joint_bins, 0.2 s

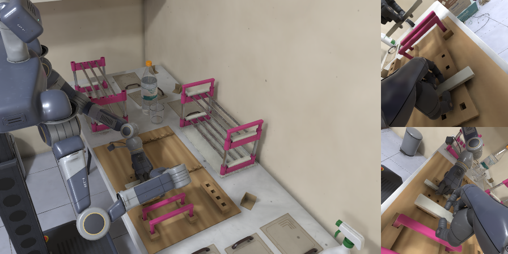R joints 82 48 -82 88 91 -93 -86, 374 -276 871, 0 11 -99, -1 99 11, 9, tips 18 30 107, 18 63 108, 6 45 63, -10 43 56, -22 42 51. L joints 19 34 -83 74 65 -47 -47, 371 -110 754, 0 -10 -99, -1 99 -10, 8, tips 18 -30 107, 18 -63 108, 6 -44 67, -9 -40 59, -21 -40 54. Torso joints 610. Base. Camera -9 -1087 1868, 43 67 -61, 87 -50 6

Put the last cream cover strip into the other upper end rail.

128 128 128 128 128 128 128 0 128 128 128 128 128 128 128 128 128 128 128 128 128 128 128 134 130 127 141 121 120 139 0 128 128 128 128 128 128 128 128 127 128 128 127 128 128 127 128 128 128 128
